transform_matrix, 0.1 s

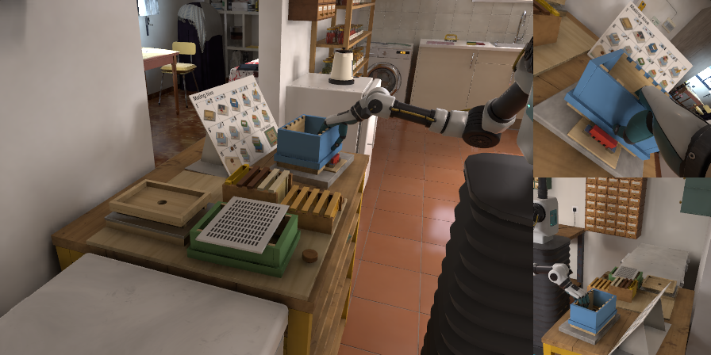R 525 -469 94, 21 2 -98, 98 2 21, 15, tips 15 30 124, 21 61 125, 4 59 125, -12 57 122, -28 58 109. Base. Camera 277 833 572, 31 -85 -42, -94 -35 1
matrix: -0.018 0.978 0.207 0.525 1.000 0.015 0.017 -0.469 0.013 0.207 -0.978 0.094; gripper: 0.015; thumb: 0.015 0.030 0.124; index: 0.021 0.061 0.125; middle: 0.004 0.059 0.125; ring: -0.012 0.057 0.122; little: -0.028 0.058 0.109
base: 0.000 0.000 0.000

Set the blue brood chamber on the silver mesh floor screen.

matrix: -0.018 0.978 0.208 0.525 1.000 0.015 0.016 -0.469 0.012 0.209 -0.978 0.093; gripper: 0.036; thumb: 0.015 0.021 0.124; index: 0.021 0.075 0.125; middle: 0.004 0.070 0.125; ring: -0.012 0.070 0.122; little: -0.028 0.070 0.109
